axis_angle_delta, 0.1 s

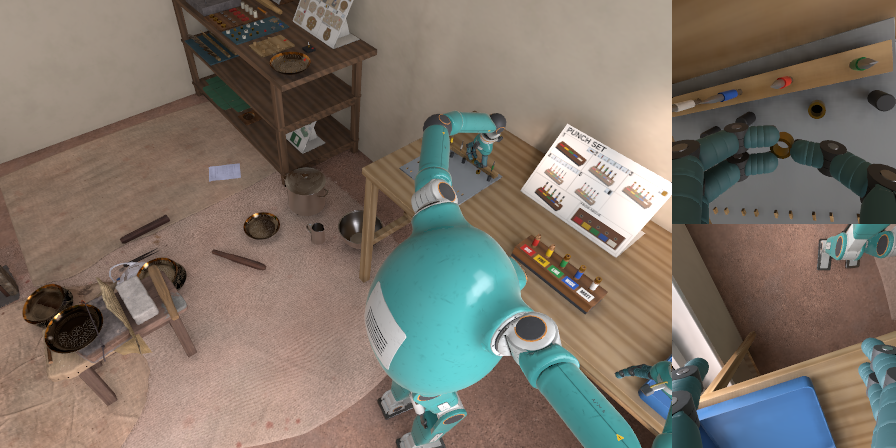R 278 -402 239, 0 0 -100, 0 100 0, 126, tips 0 -75 146, 12 74 147, -12 74 147. L 472 636 62, 0 25 -97, 3 -97 -25, 8, tips 0 14 130, 12 -12 131, -12 -12 131. Base. Camera -531 -545 1306, 22 63 -75, 95 -32 0

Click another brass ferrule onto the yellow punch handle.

right position: 0.0 0.0 0.0
left position: 0.0 -2.2 2.9; rotation: -0.76 0.25 -0.60 1.6; gripper: 0.0; thumb: 0.0 -1.2 -0.7; index: 0.0 1.0 -0.5; middle: 0.0 1.0 -0.6
